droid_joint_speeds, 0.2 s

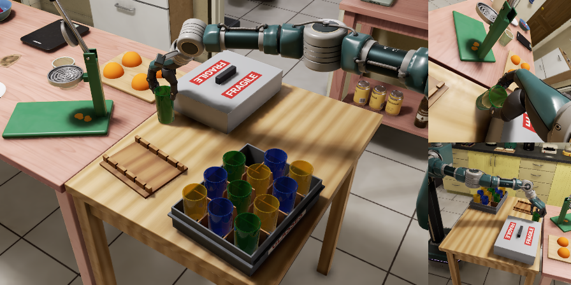R joints 86 15 -93 30 72 -52 32, 814 -178 97, 0 0 -100, 99 -17 0, 45, tips 15 15 124, 24 76 125, 6 75 125, -10 40 63, -21 40 57. Torso joints 633. Camera 130 726 832, 39 -67 -63, -87 -50 0

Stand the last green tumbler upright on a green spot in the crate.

[0.20, 0.31, -0.08, 0.74, -0.21, -0.32, 0.58, 0.69, 0.000, 0.000, 0.000, -0.003, -0.006, -0.001, 0.000, -0.007, -0.004, 0.000, 0.000, -0.013, 0.004, 0.005, -0.007, 0.000]
